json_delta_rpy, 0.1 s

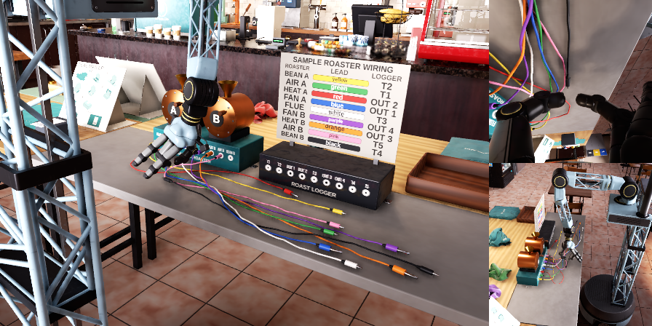R 451 169 70, -7 42 -91, -100 3 8, 17, tips 0 -21 157, 30 124 157, 0 19 160, -30 123 158. Base. Camera -430 -819 586, 73 58 -36, 62 -78 3

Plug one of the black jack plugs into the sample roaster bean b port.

{"arm": {"position": {"x": -1.6, "y": 6.8, "z": -2.0}}}
